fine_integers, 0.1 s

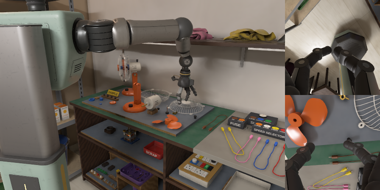R 539 -544 923, 0 1 -100, 85 -52 -1, 54, tips 0 -43 145, 23 99 132, 0 28 146, -23 103 129. L 409 395 965, -1 0 -100, 25 -97 -1, 3, tips 0 11 145, 23 -103 129, 0 -9 146, -23 -103 129. Base. Camera -725 -541 1369, 93 18 -31, 18 -98 -2
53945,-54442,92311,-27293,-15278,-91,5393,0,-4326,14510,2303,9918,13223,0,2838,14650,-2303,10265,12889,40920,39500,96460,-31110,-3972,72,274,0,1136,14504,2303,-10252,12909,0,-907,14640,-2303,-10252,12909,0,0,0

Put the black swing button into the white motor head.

55289,-58874,89221,-28346,-13436,-86,4268,0,-3326,14511,2303,10217,12936,0,2472,14650,-2303,10309,12837,40917,39523,96442,-31115,-3973,78,258,0,1150,14451,2303,-10244,12918,0,-918,14629,-2303,-10244,12918,-4,-10,1
